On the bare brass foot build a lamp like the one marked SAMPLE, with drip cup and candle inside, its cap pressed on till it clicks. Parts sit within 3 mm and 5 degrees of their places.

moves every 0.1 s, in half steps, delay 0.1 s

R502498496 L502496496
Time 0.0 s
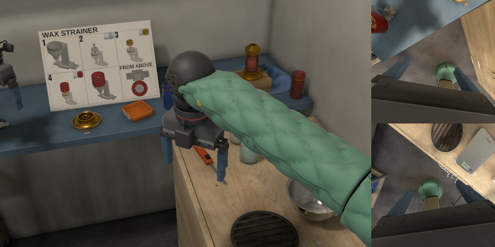C534 R503637413500600500589500453110e577601313 L364652508500600500589500453110e255615446

R509498497499506501500 L503490486
R521498499499518501500 L507482469
R531498501496536504500 L513470444
R537496501493556507500 L519460418
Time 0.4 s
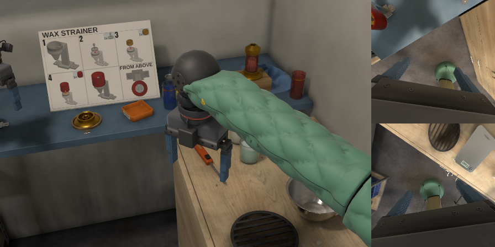C534 R506637413499600499584500446110e578602312 L365650504500600500589500454110e255615445

R538496500490568510500e502500490 L523456402
R537496501491574511500e502500487 L523458390e500482494
R532496502493576513500e505504482 L523458387
R531498504494576514500e506508480 L524460389
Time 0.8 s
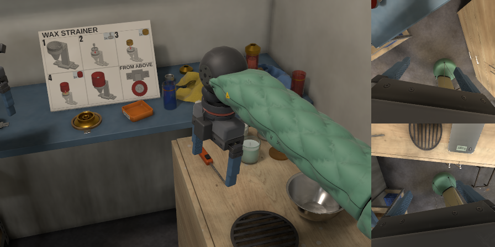C534 R513637414490599495547500412110e578602308 L369642484500600501589500454110e253613443

R532498505497576514500e506510475 L524464389
R531496507500576514500e508516471 L524468389
R534498507501578516500e508516465 L526470385
R535498508504578516500e507514463 L524472383
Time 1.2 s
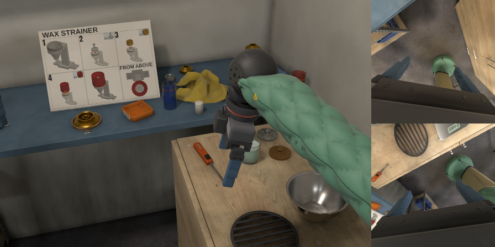C534 R520637416478597502492500400110e580604301 L374635461500600501589500454110e252609442

R537498509505578514500e505512459 L523478390
R537500509507576513500 L520486407
R539500510508570512500 L515494428
R538502511508560509500 L510500455
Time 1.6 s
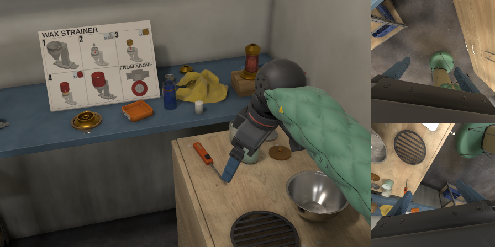C534 R528637418473594520440500420110e581607290 L379631440500600501589501454110e255603442

R534506509507542504500 L505502476
R527508505504520502500
R514504500
R504500499500502500500
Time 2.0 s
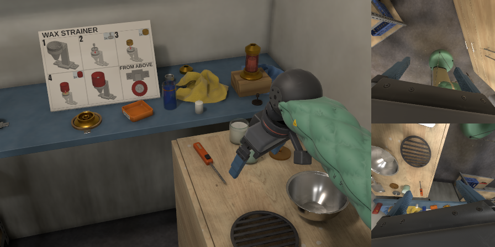C534 R535639420476593529422500438110e582610284 L380632436500600500589500454110e256602443

R499498499 L497498497
hold
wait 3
R497494497 L497496497
hold
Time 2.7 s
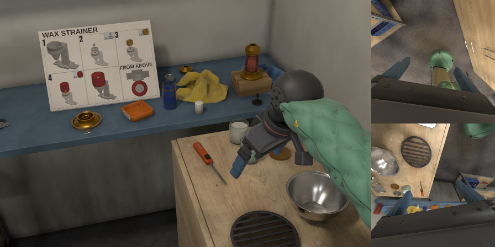C534 R535639420477593529421500438110e582610284 L380632436500600500589500453110e256602443

L497496497
hold
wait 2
B502500502
B506499505
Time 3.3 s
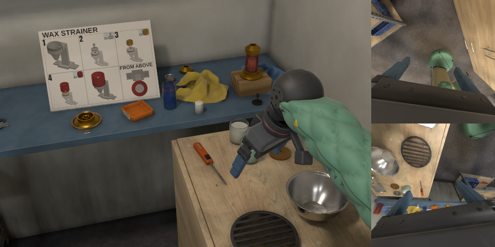C534 R535639420477593529421500438110e582610284 L380632436500600500589500454110e256602442

L499498499 B510499509
B514499513
B518498516
B522498519
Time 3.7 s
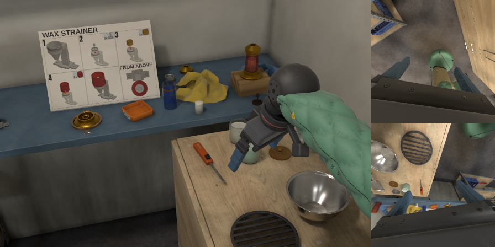C534 R534639427476593529423500436110e584610292 L378631438500600500590500456110e255602443

B526498523
B528497526
B531497528
B535497531
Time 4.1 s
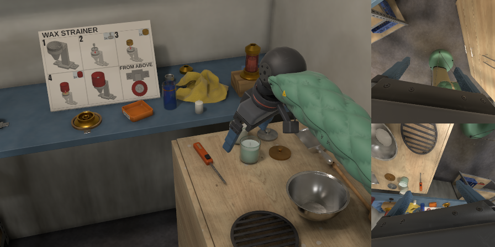C534 R532639445474593527427500432110e590610314 L375632446500600500592500462110e252602442

B537497533
B539497535
B540497536
B542497538
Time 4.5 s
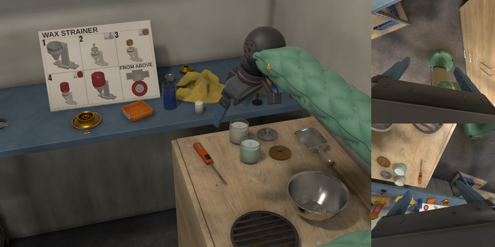C534 R525639471472593525434500425110e596610346 L370632458500600500596500471110e247602442

B543497539
B544497539
B543496539
B543496539
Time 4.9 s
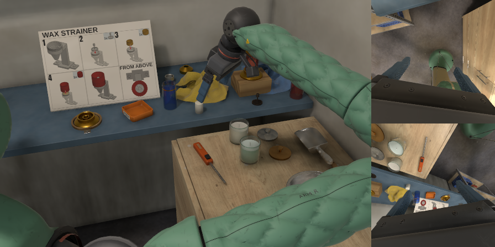C534 R514639501469593521443500418110e599610384 L361632470500600500598500481110e241602441

B542497538
B542497537
B540497536
B537497534
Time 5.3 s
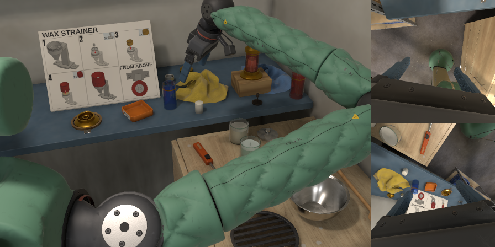C534 R500639529467593518453500412110e597610423 L352631481500600500600500493110e236602438

B535497532
B533497529
B530498527
B527498524
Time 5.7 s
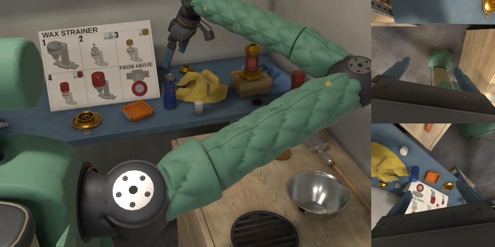C534 R486639552465593514461500408110e593610455 L343632490500600500600500502110e231602436

B523498521
B520498519
B516498514
B513499511
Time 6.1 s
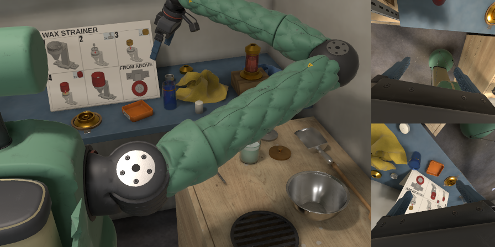C534 R475639567464593512467500406110e588610477 L336632495500600500600500509110e228602434

B508499508
B504499504
hold
hold
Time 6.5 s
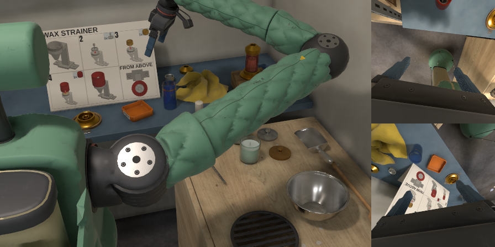C534 R471639572464593511469500405110e586610485 L333632497500600500599500511110e227602434

hold
hold
R505506514500500500460
R512514530500502500460
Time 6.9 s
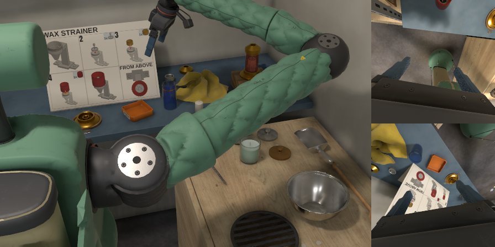C534 R471638572464593511469500405110e586610485 L333631497500600500599500511110e227602434

R520528550501504501460
R528542564501504501466
R533554573501506501500
R535560577501508501500e485516528
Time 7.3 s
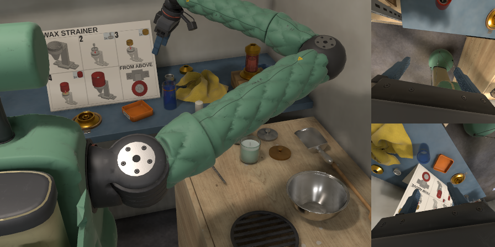C534 R475645582464592512468500405066e585613488 L333632497500600500599500511110e227602434

R532560577503510503500e482516531
R529560577503510503500e482516531
R526564574503510503500
R525566578503510503500
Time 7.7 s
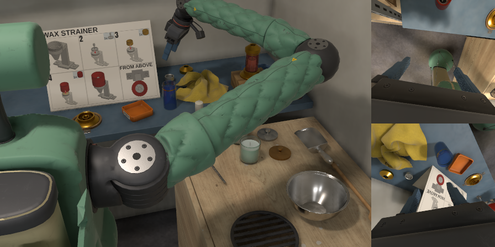C534 R482658598463592515462499408066e582616492 L333632497500600500599500511110e227602434

R521568577503510503500
R515570577503510503500
R505570572503508503500e462520550
R495570571503508503500
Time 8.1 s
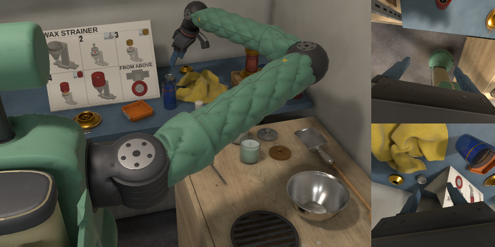C534 R486673615462591518456499410066e578621500 L333632497500600500599500511110e227602434

R483556558
R475546543
R474528525503502500500
R480514511
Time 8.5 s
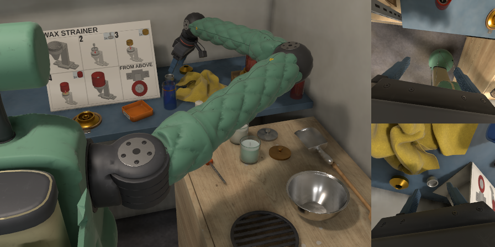C534 R484687628461590520453499412066e571625509 L333632497500600500599500511110e227602434

R490502501
hold
hold
hold
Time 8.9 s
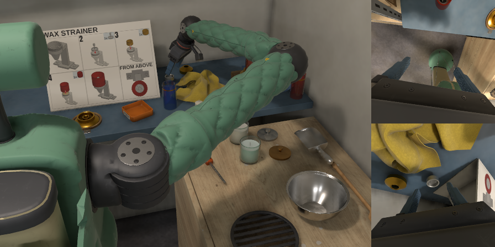C534 R481689630461590521452500412066e569626511 L333632497500600500599500511110e227602434

hold
hold
R500496500
hold
R499496499
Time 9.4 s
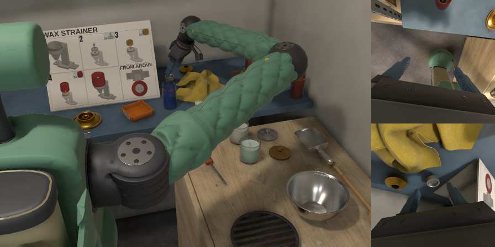C534 R481689630461590521452500412066e569626511 L333632497500600500599500511110e227602434

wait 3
R493510501
R486522505
R481534507
R481534507
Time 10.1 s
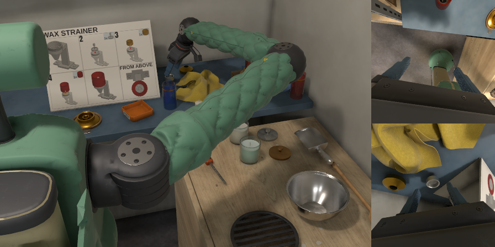C534 R480692631461590521452500412066e568627512 L333632497500600500599500511110e227602434

R487528504
R493516501
R496504498500500500500
hold
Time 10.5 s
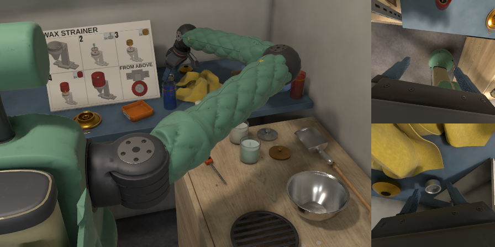C534 R477698633461590521452500412066e565630514 L333632497500600500599500511110e227602434

hold
R501496499500500500460
R501498499500500500460
R499498499500500500460
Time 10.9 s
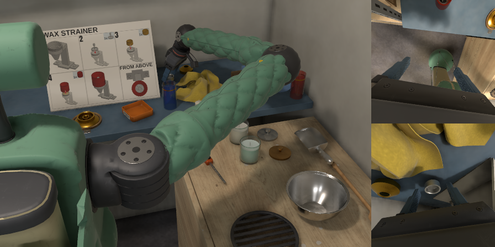C534 R477698633461590521452500412066e565630515 L333632497500600500599500511110e227602434

R499496499500500500460
R500496497500500500490
R500496497500500500490
R500494497500500500490e487498512
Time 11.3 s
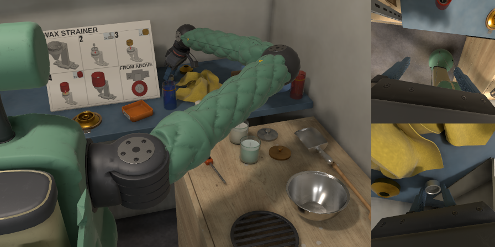C534 R477699633461590521452500412037e565630515 L333632497500600500599500511110e227602434

R503478494e493490504
R506456489
R509432475
R509408463
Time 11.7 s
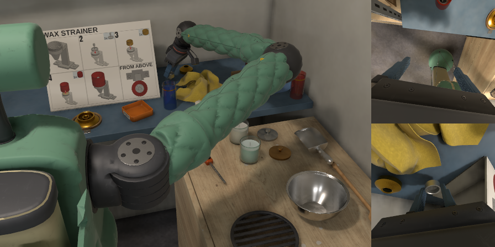C534 R477693631461590521452500412037e566627514 L333632497500600500599500511110e227602434

R510400452
R503396448500500500500e518464475
R496394443e515464478
R486400442e510468482
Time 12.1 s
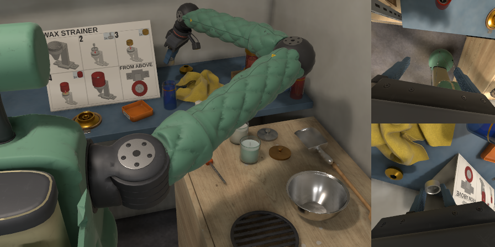C534 R479672621462590521452500412037e572620506 L333631497500600500599500511110e227602434

R476406437e508468482
R464414433
R452424429
R441434426
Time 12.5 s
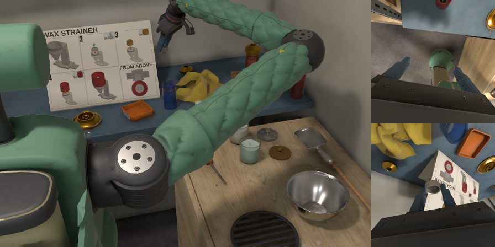C534 R473653608462590521452500412037e576613500 L333632497500600500599500511110e227602434

R429446424
R420460424e481472512
R413476425e475470518
R409490430e471476525
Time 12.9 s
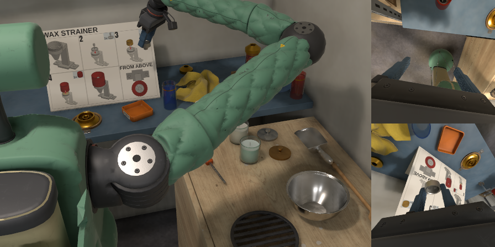C534 R457643593462590521452500412037e575607499 L333632497500600500599500511110e227602434

R407506434e465484533
R407518437e461486537
R407530439e458488540
R411540444e455492543
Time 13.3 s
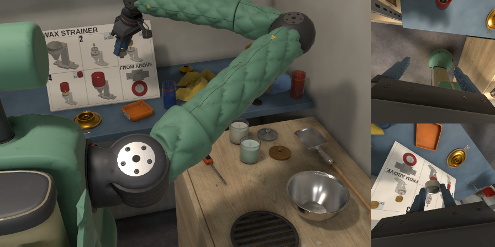C534 R437646579462590521452500412037e569602504 L333632497500600500599500511110e227602434

R414550447e451496547
R418558451e445500549
R425568455e445506549
R429578460e443514551
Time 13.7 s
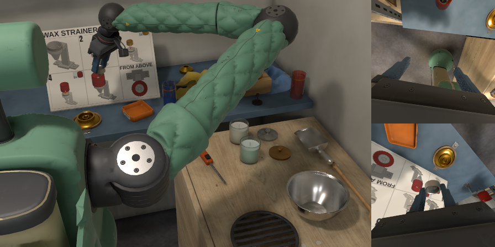C534 R419657569462590521452500412037e560600512 L333632497500600500599500511110e227602434

R439588464e448522549
R450592470e451530547
R467586476e462534539
R481572482e472534529
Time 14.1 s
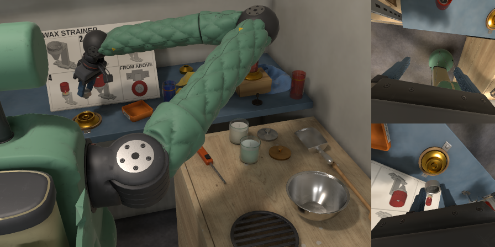C534 R406677563462590521452500412037e549603521 L333632497500600500599500511110e227602434

R490554487e480528522
R497530494
R500512497
hold
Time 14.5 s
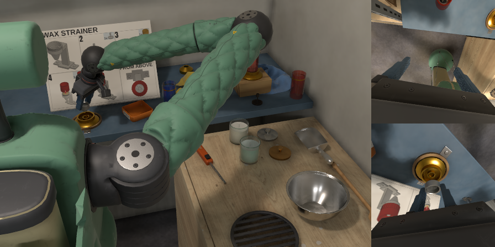C534 R404687561462590521452500412037e546608525 L333632497500600500599500511110e227601434

hold
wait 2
R504498499
hold
R504498499
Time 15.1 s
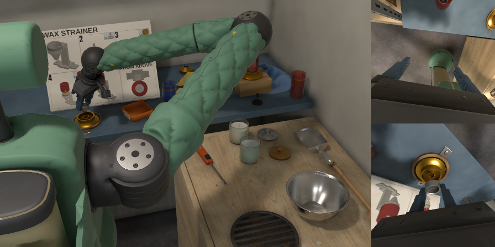C534 R404687561462590521452500412037e546608525 L333632497500600500599500511110e227601434

hold
hold
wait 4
R500508497
R500518497
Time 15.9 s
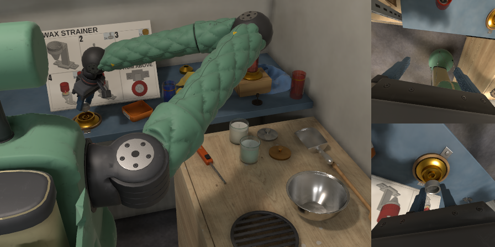C534 R404687561462590521452500412037e546609525 L333632497500600500599500511110e227601434

R500524497
R501522499
R503518497
R503512497
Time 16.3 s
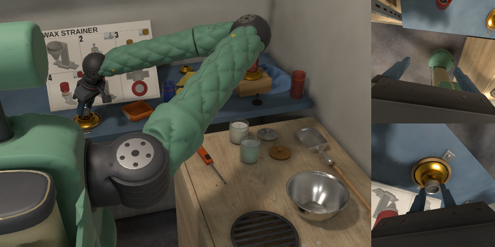C534 R404693561462590521452500412037e545611526 L333632497500600500599500511110e227601434

R503510497
R501510499
R501506499
hold
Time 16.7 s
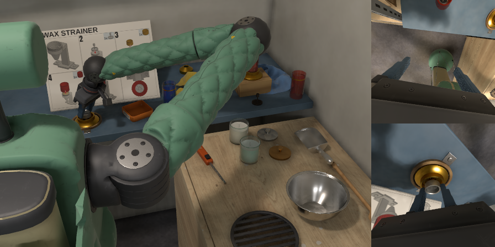C534 R404695561461590521452500412037e545613527 L333632497500600500599500511110e227601434

hold
R503502497500500500529
hold
hold
hold
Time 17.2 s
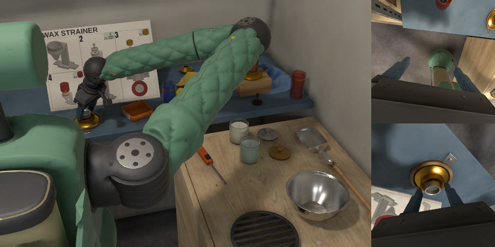C534 R404696561461590521452500412065e546613527 L333632497500600500599500511110e227601434

R501496499
hold
R504488499e493492501
R511472497
R534456498500502497500
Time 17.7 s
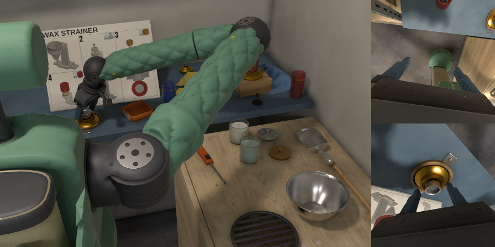C534 R404695561462590521452500412066e545612527 L333632497500600500599500511110e227602434

R565448499497506494500
R589450498496512493500e558484453
R606460496493514490500e562486447
R615470496492516488492e562492444
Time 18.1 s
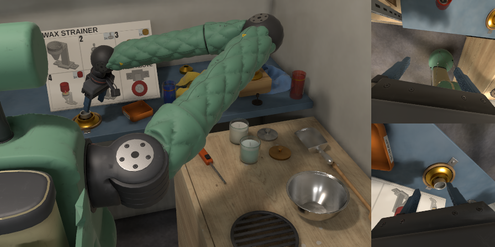C534 R416686561465591521448500415066e555608519 L333632497500600500599500511110e227601434

R615480496490518487500e558500445
R619484498489520486500e557502444
R619488498488520484500e554506446
R617490499488520484500e552510448
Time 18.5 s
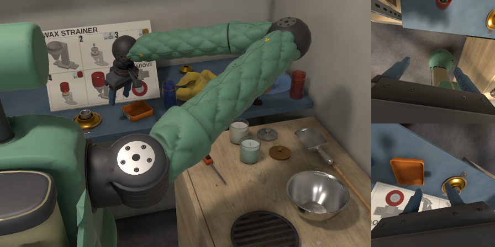C534 R440681560476595519437500422058e569607505 L333632497500600500599500511110e227602434

R620494499486522485500e547510448
R620498499488522487500e542516449
R617498502488520487500e540518452
R617502505486520488500e535520456
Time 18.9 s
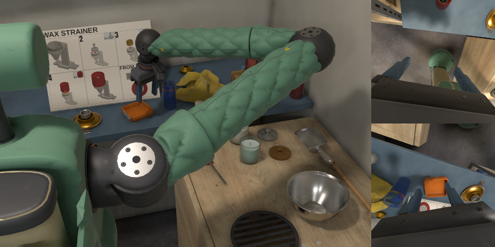C534 R465680560488598513426500432058e581610492 L333632497500600500599500511110e227602434

R616504509486518488500e531520460
R614506513488516490500e526520464
R611508519489516491500e521518469
R600508527492512491500
